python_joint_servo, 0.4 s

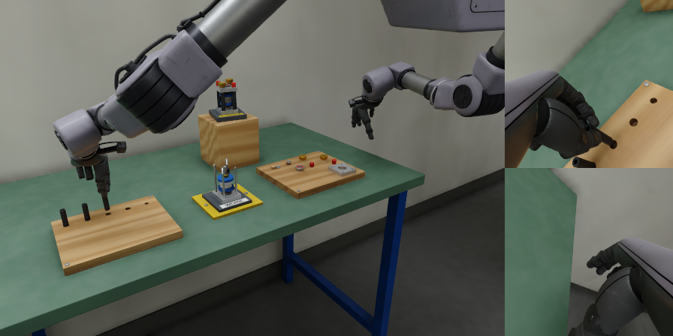R joints 20 0 75 163 55 -172, 612 -203 945, 4 -22 -98, 99 -12 7, 96, tips 15 -12 123, 26 105 124, 5 106 125, -16 106 122, -40 102 103. L joints -3 50 70 70 -36 -27, 431 632 939, 7 0 -100, -100 0 -7, 5, tips 15 -36 124, 21 -56 125, 5 -57 125, -11 -40 59, -27 -38 54. Torso joints 644. Base. Camera -515 511 1365, 88 -25 -40, -28 -96 -3
right.servo_j([0.348, 0.001, 1.308, 2.842, 0.968, -3.007])
right.gripper.move(0.096)
right.move_thumb(0.015, -0.012, 0.123)
right.move_index(0.026, 0.105, 0.124)
right.move_middle(0.005, 0.106, 0.125)
right.move_ring(-0.016, 0.106, 0.122)
right.move_little(-0.040, 0.102, 0.103)
left.servo_j([-0.050, 0.876, 1.221, 1.229, -0.630, -0.469])
left.gripper.move(0.005)
left.move_thumb(0.015, -0.036, 0.124)
left.move_index(0.021, -0.056, 0.125)
left.move_middle(0.005, -0.057, 0.125)
left.move_ring(-0.011, -0.040, 0.059)
left.move_little(-0.027, -0.038, 0.054)
torso.move(0.644)
base.move(0.000, 0.000, 0.000)

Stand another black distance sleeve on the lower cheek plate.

right.servo_j([0.348, 0.000, 1.308, 2.841, 0.968, -3.007])
left.servo_j([-0.085, 0.913, 1.275, 1.228, -0.628, -0.411])
left.gripper.move(0.000)
left.move_thumb(0.016, -0.047, 0.120)
left.move_index(0.021, -0.051, 0.123)
left.move_middle(0.005, -0.051, 0.122)
left.move_ring(-0.012, -0.042, 0.056)
left.move_little(-0.027, -0.039, 0.052)
